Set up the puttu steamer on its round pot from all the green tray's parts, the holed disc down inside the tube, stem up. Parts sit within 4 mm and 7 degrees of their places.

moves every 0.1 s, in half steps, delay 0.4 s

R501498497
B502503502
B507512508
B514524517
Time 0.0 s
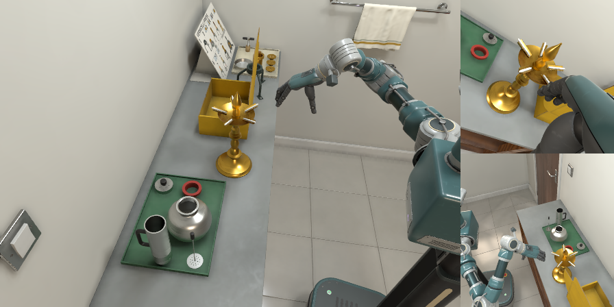C545 R559662468499600500406499533096t515488623i521606624m504606625r487607622l472604602e639656503

R496500491 B520536526
B526546533
B530554537
B532558540
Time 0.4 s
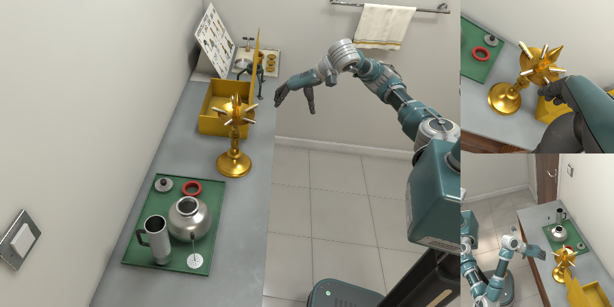C545 R554662464499600499405499531096t515488623i521606624m504606625r487607622l472604602e633656499

B532559541
B531558541
B528553537
B525546533
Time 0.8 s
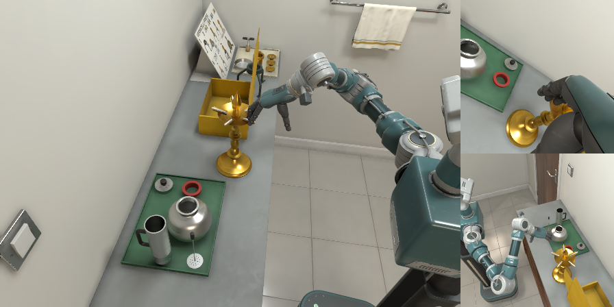C545 R527662437499600500402500521096t515488623i521606624m504606625r487607622l472604602e603656481

B520537526
B515526518
B508513509
hold
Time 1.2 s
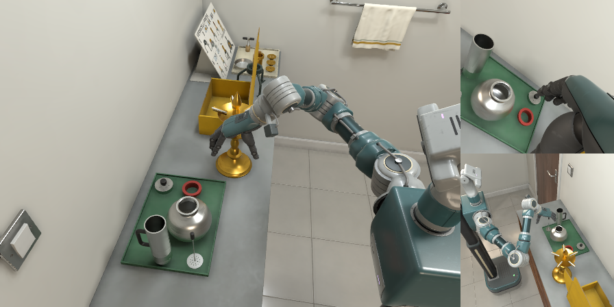C545 R501662403500600500400500510096t515488623i521606624m504606625r487607622l472604602e575656458

hold
hold
hold
hold
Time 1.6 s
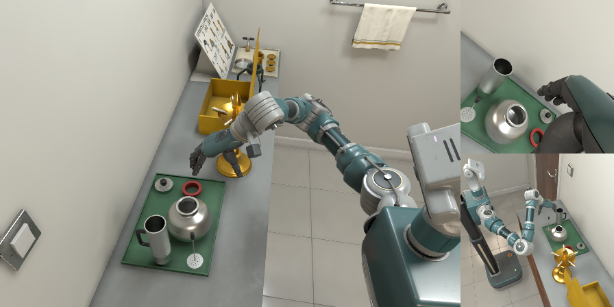C545 R496662396500600500400500507096t515488623i521606624m504606625r487607622l472604602e566656450

hold
hold
hold
hold
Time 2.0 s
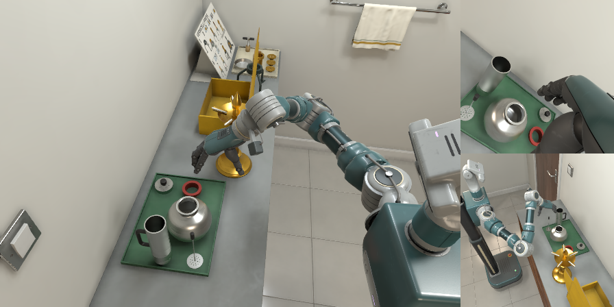C545 R497662397500600499400500507096t515488623i521606624m504606625r487607622l472604602e565656451

hold
hold
Rr500498500
Ri501500500m501500500r500475500l501490505
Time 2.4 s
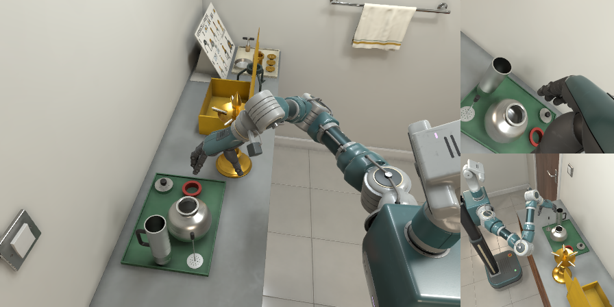C545 R497662396499600500400500507096t515488623i521606624m504606625r487607622l472604602e566656450

Ri502500500m502500500r501445484l504460505
Rr502440459l507437484
Ri502500500r502460446l506447458
Rl502474456
Rl501496471
hold
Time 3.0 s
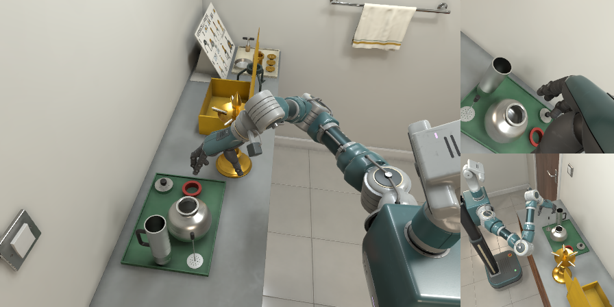C545 R497662396499600500400500507096t515488623i523605624m506606625r489546595l477552600e565656450

R500502500500502500500t500503501i500494501m500497500r501500498l501500495
R495518513500506500500t500505501i500493501m500495500
R487538527500514500500
R478560543500520500500t500505501m500495500
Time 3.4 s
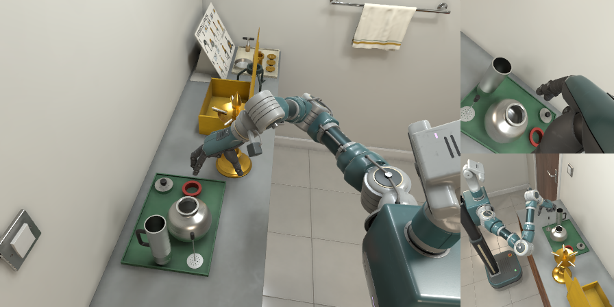C545 R497662396499600500400499507096t515488623i524605624m506606625r490540567l479538561e565656450

R473572550500524500500t500505501i500498500m500498500
R471578557500528500500t500513502i500494501m500494500r499500498l500501498
R469580559502528500500t500503500i500499500m500499500r499500500l500501500
R469580559502528502500t500498499i500502500
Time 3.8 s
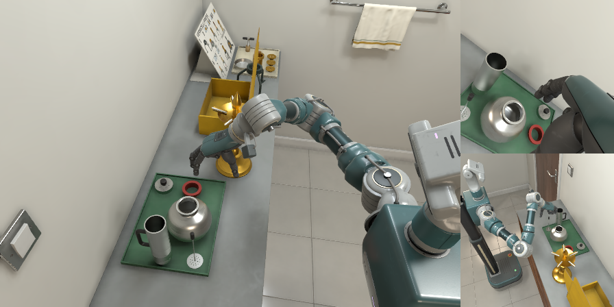C545 R493671403500600499402500518090t515494624i524598625m506600625r491540566l479539560e569658452

R469582559502528502500l500500501
R469580559500530502500
R467580560500530500500
R467580558500528500500
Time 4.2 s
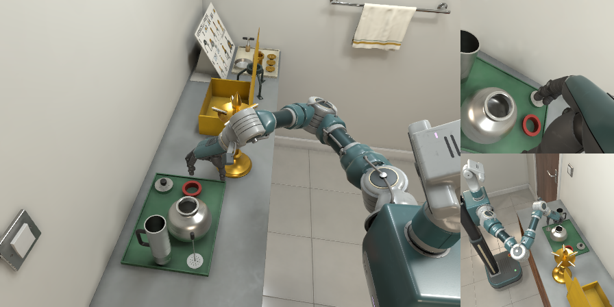C545 R487685414500600500406500534083t515499625i524596626m506598625r490540565l479539559e574661453

R469582559502528500500
R469582559502528502500
R469580559502530502500
R470576555500528502500
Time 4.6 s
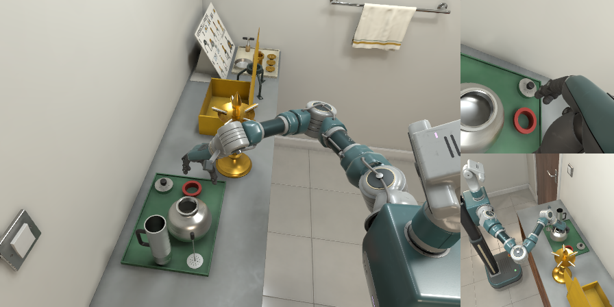C545 R480702427500600499415500552087t515496624i524598626m506599625r490540566l478539559e574665452

R473572550500526500500
R481560536500518500500
R490548522502512502500
R498524509502506502500
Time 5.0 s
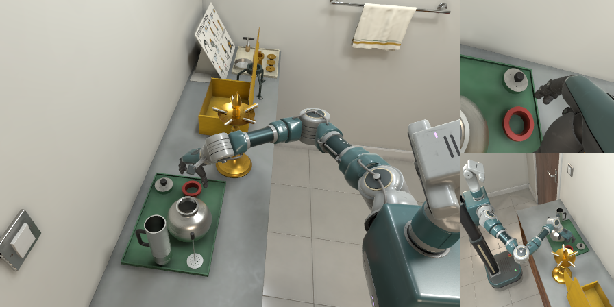C545 R474719439500600500427500568088t515496624i524598626m506599625r490540566l478539559e571671450

R500508500
hold
R502498498
hold
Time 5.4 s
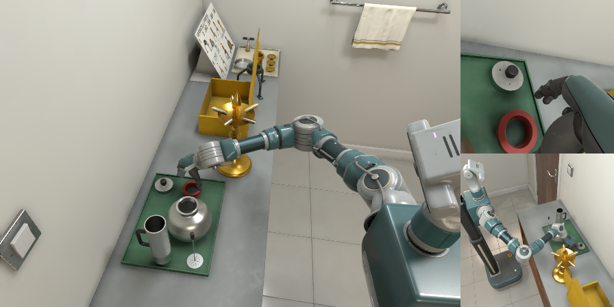C545 R471729445500600500434500575088t515496624i524598626m506599625r490540566l478539559e568675448

hold
hold
R504496497
hold
R504496497
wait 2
R501502496t500501500m501499500
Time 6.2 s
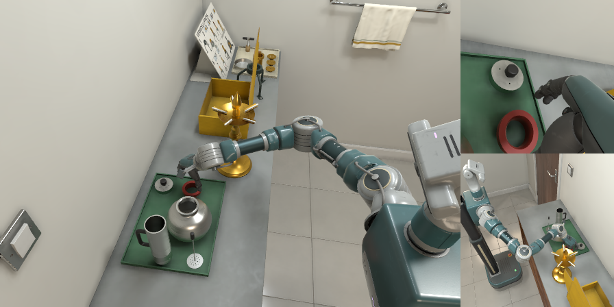C545 R471729445500600500434500575088t515496624i524598626m506599625r490540566l478539559e568675448

R501518496t500506500i500496500m501495500
R501538496498500500500
R502546498t500506500i500496500m500495500
R502542498t500506500i500496500m500495500
R504530497t500506500i500496500m500495500
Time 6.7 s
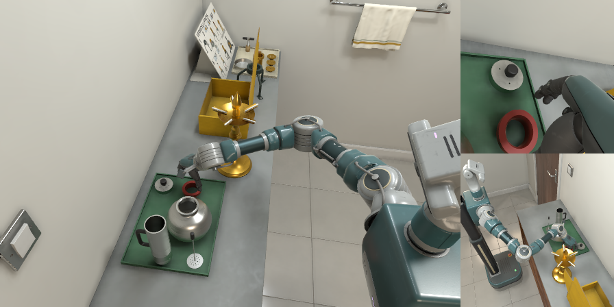C545 R471731445500600500434500575082t515499624i524596626m507596625r490540566l478539559e568675448

R504520497t500505500i500496500m500495500
Rt500505500i500496500m500495500
Rt499500500i500496500m499500500
Ri500496500
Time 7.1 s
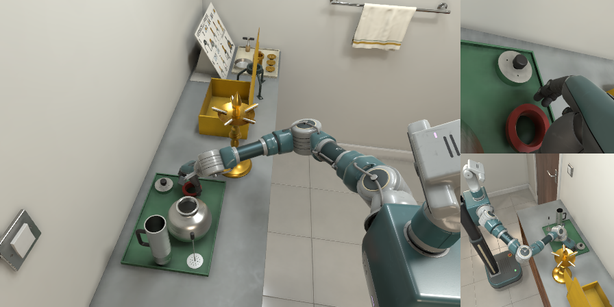C545 R471739445500600499434500575070t515506624i524591626m507590625r490540566l478539559e568678447

Rt500511500m500495500r500500499l501500499
Rt502524498i499492500m500489499r500500497l501500497
Rt503533496i499487500m500485498
Rt502530496r500500497
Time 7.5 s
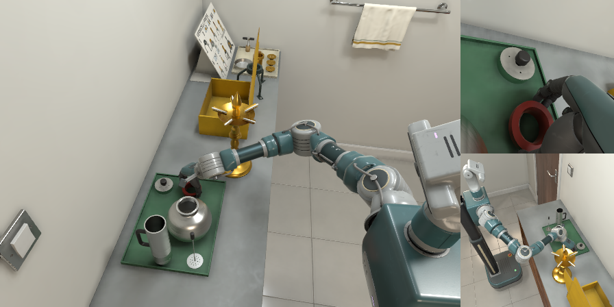C545 R471740445500600499434500575069t515505624i524588626m506590625r490540566l478539559e568678447

Rt502531495i499484499m500483497r500500497l501501498
Rt502530495l501501498
R502486498r500500497l500501498
R502464498500498500500
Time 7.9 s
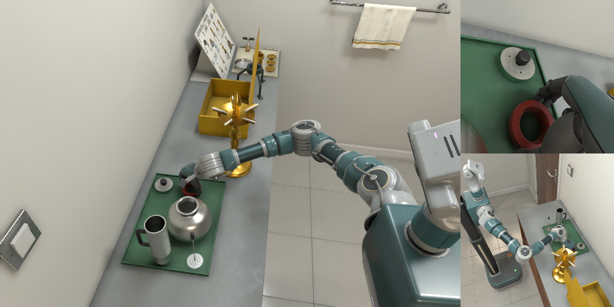C545 R471740445500600499434500575064t515509624i524588626m506589625r490540562l479539557e568678447

R501434494500492502500r500501497l500500498
R502410487500482500500
R503396475502474500500r500501498l500501498
R502394457500472500500
R503404436500470500500
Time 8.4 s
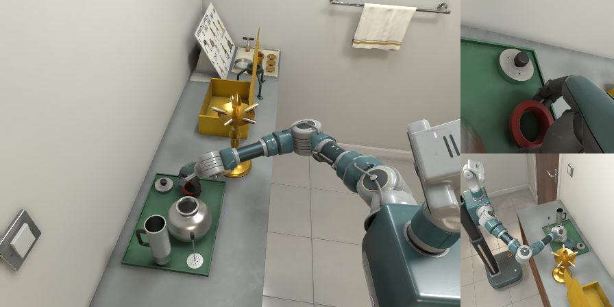C545 R471735445500600499433500574064t515509625i524588625m506588625r490540559l478540554e569676448

R504418418500470500500m500484498r500501499l500501499
R505434405500470500500
R505448395500470500500
R505462395500472500500r500501499
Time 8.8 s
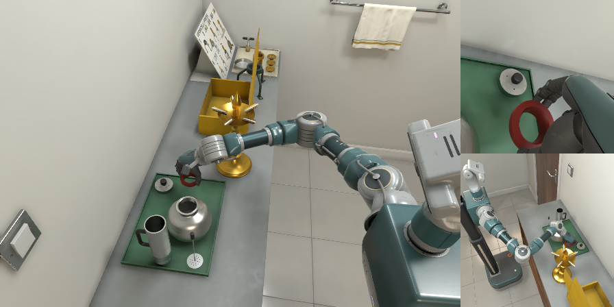C545 R471716439500600500422500562064t515508625i524588625m506588625r490541557l478541552e570670450

R505474401500474500500
R503496424500480500500
R504520456500488500500
R504530481
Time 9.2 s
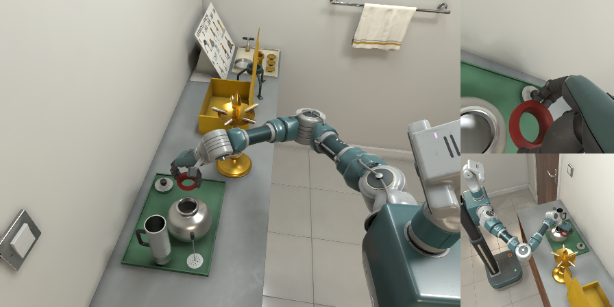C545 R472703419500600500410500544064t515509625i524588625m506588625r490542556l478542551e565669448

hold
R502504498
R500498498500498500500
hold
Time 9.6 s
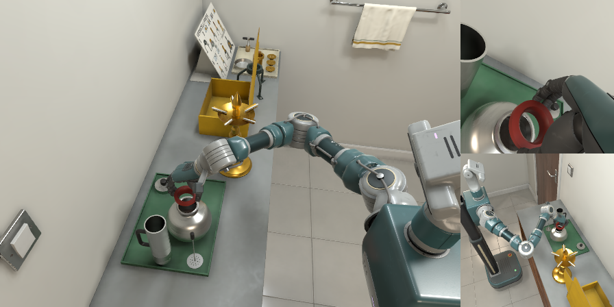C545 R472704407500600501406499533064t515509625i524588625m506588625r490543556l478542551e562671447

R502498498
hold
R504502497
R504508497
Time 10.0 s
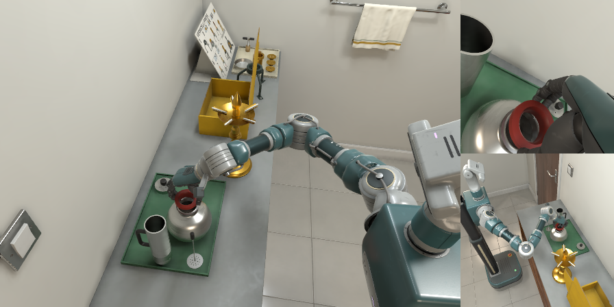C545 R472705406500600500405500532064t515509625i524588625m506588625r490543556l478542551e562671447

R504512497
R504512497
R504510497
R504510497
R502510498
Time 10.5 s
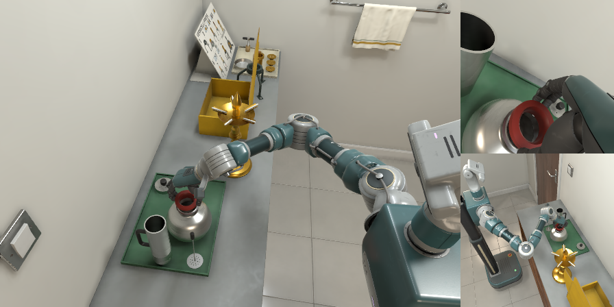C545 R472707406500600500405500532064t515509625i524588625m506588625r490543556l478542551e562672447

R502512498
R502512498
R502510498
R502506498
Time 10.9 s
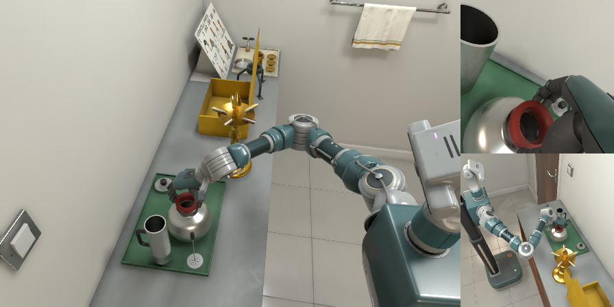C545 R472709406500600500405500532064t515509625i524588625m506588625r490543556l478542551e563672447

hold
hold
hold
hold
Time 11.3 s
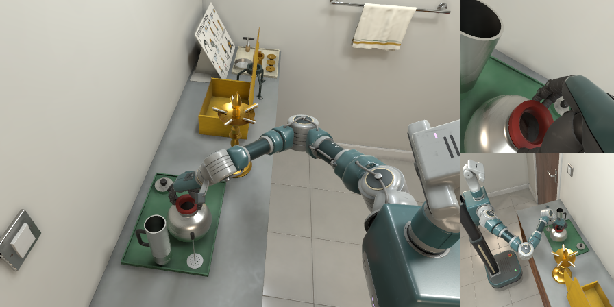C545 R472712406500600500405500532064t515509625i524588625m506588625r490543556l478542551e563673447

hold
R502502498
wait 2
Rt502528496i498486500m501486498
Rt501513499i499494500m500493499
Rt500499500i500501500m499500500
Rm500501500
Rt500499500i500502500m500502500
Rt500499500i500502500m500502500
Rt500497500i500504500m500504500
Rt500493500i500505500m500505500r500500503l501498503
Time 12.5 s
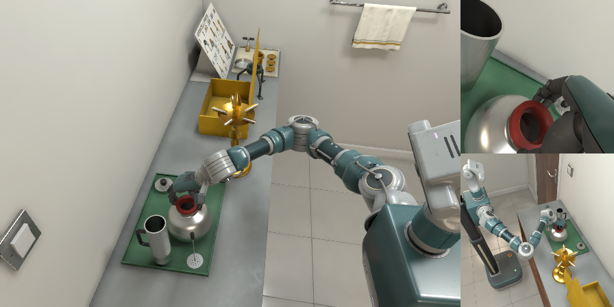C545 R472712406500600500405500532068t515506624i524589625m505589625r490543556l478542551e563673447

Rt500495500i500503500m501503500r500499504l500499503
Ri499500500m501500500r500498507l500499504
Rr500499504l500499502
R502482498r500500504l501498504
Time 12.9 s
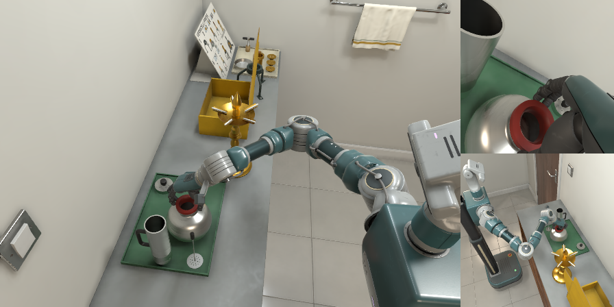C545 R472712406500600500405500532075t515503624i524593625m505593625r490543556l478542552e563673447

R501458496t500501500i500499500m500499500r500500502
R493436483r500500502l501499503
R481426465r500500502
R467428446r500500502l500500501
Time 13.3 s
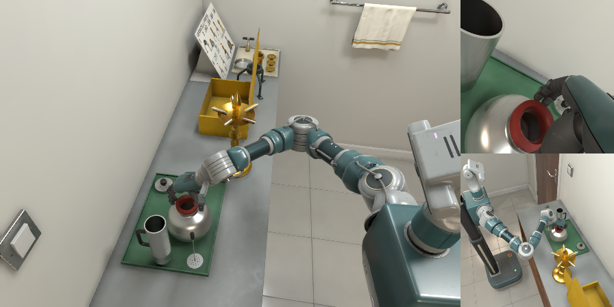C545 R472710406500600500405500532078t515500624i523593625m506594625r490541563l478539557e563673447

R458436431r500499501l500500501
R454442422r500499501
R452442422
R454446424
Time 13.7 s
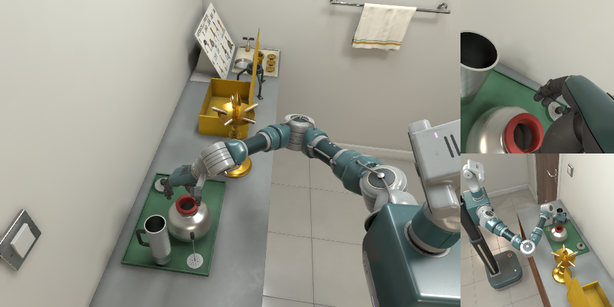C545 R467696399500600500405500532077t515501624i524593625m506593625r490541566l479539559e555670443

R457452429
R468478443
R480510463
R493524483
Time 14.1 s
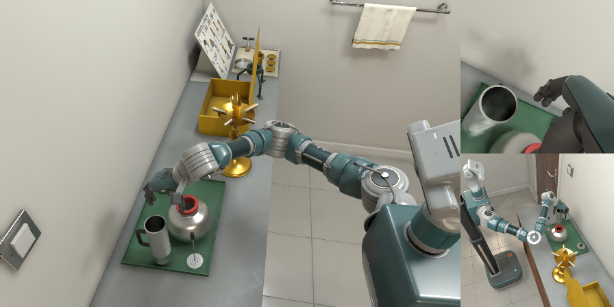C545 R457686384500600500405500532077t515501624i524593625m506593625r490540566l479539560e538667431

hold
hold
hold
R503520495498500500500t500504500i500496500m500496500
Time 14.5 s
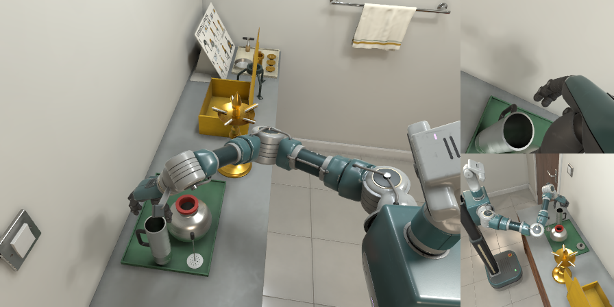C545 R453686377500600500405500532077t515501624i524593625m506593625r490540566l479539560e532667425

R503542495t500505500i500495500m500495500
R503552495i500495500m500495500
R504542497t499505500i500495500m500495500
R504530497t499505500i500495500m500495500
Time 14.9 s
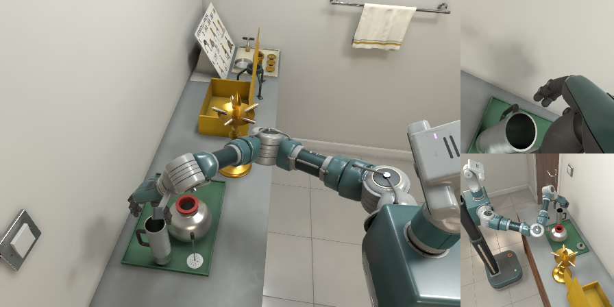C545 R453688377500600500405500532075t515502624i524592625m506592625r490540566l479539560e532667425

R504520497i500495500m500495500
Rt500504500i500495500m500495500
R502502498t500504500i500495500m500495500
Rt500504500i500495500m500495500
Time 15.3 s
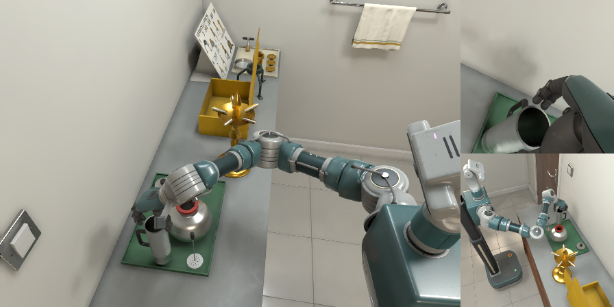C545 R454697377500600499405500532062t515508624i524585625m506586625r490540566l479539560e534671426

Rt500501500i500499500m500499500
Rt501514499i500494500m500494499r500500499l500500499
Rt502528495i499488498m500488497r500500497l501500497
Rt503537491i498483497m500483495
Ri498482497m499482495r500500497
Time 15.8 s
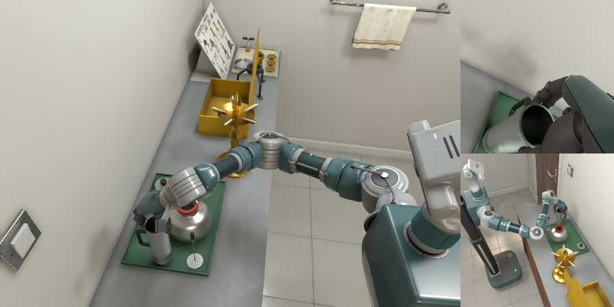C545 R453698377500600499405500532055t515511624i524580625m506581626r490540566l479539559e534672426

Rt503536491i498480497m499480495r500500497l501500497
hold
Rr500500497
Ri498481496r500500497l500500498
hold
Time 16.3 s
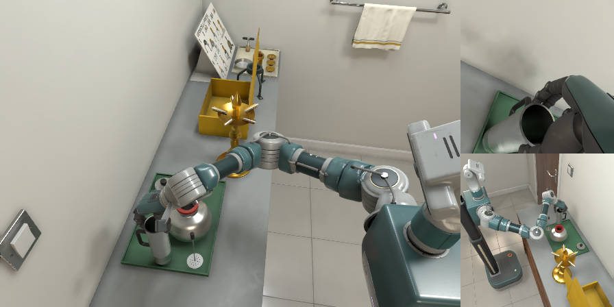C545 R453698377500600499405500532052t515513624i524580626m505581625r490540562l480539556e534672426

hold
R504476497t502537490r499501498l500501499
R504450499500498500500
R505418503500492502500
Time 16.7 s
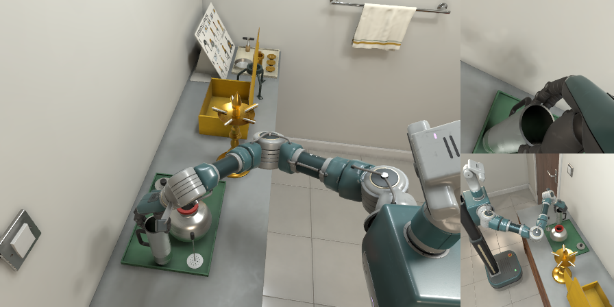C545 R453698377500600499405500532051t515513625i524579625m505580625r491540559l479539553e534672426

R508402509502484500500m501481495r500501499l500501499
R516392521502480500500
R525394534500480500500e515464524
R535406550500480502500r500501499l500501499e527470533
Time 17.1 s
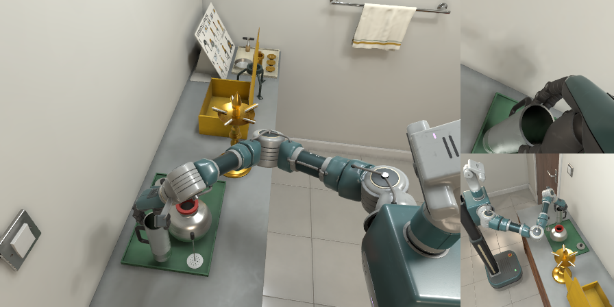C545 R454687377500600499404500529051t515513624i524579625m505580625r490540558l479540552e533668426

R541418563500480500500
R550432576500480500500
R553446579500480500500r500502499
R552460575502482500500
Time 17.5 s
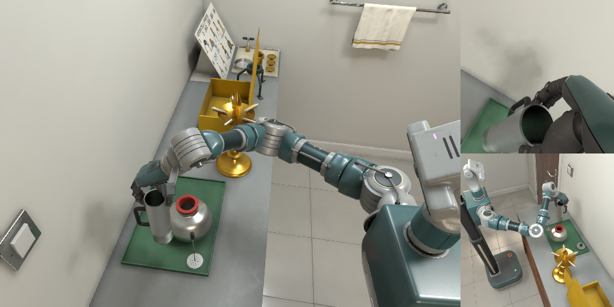C545 R458670384500600500401500517052t515513624i524579625m506580625r490541557l478541551e536660430

R544476565502484500500
R529502543500488500500
R516526521
R507524505
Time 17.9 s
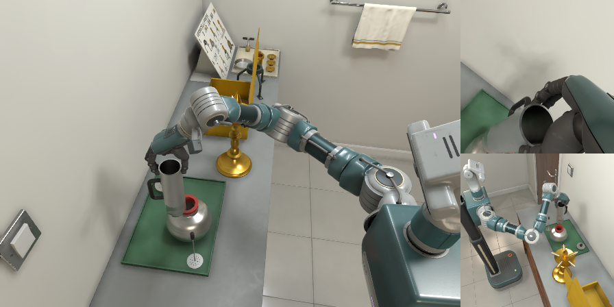C545 R468659400500600500400500503052t514513624i524579625m506580625r490543556l478542551e547656441

hold
hold
hold
hold
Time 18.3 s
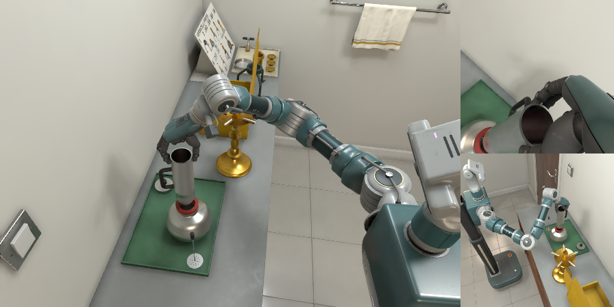C545 R472662406500600500400500498052t514513624i524579625m506580625r490543556l478542551e554657445

R502500498
R498504498500500498500
R498508498499500496500
R497510496
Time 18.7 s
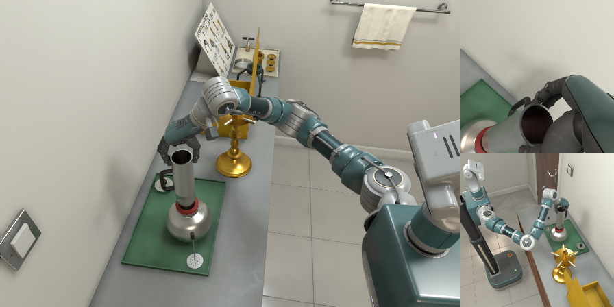C545 R472662406500600500400500498052t514513624i524579625m506580625r490543556l478542551e554657445

R502510498
R502508498
R504508497t504537490
R502508498
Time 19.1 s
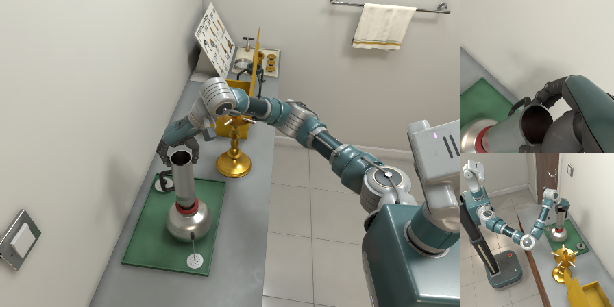C545 R471664406502600500400502498052t514513624i524579625m506580625r490543556l478542551e554658445

R504510497
R504510497
R504510497
R502508498
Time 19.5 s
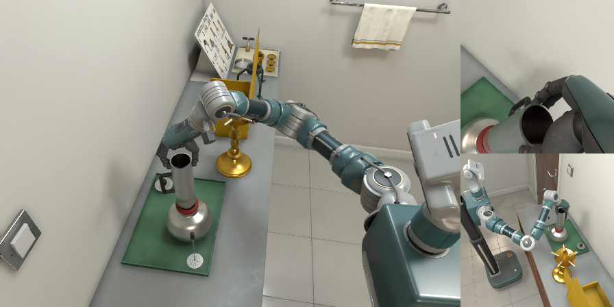C545 R471666406502600500400502498052t515513624i524579625m506580625r490543556l478542551e555659445

R502508498
R501506496
hold
hold
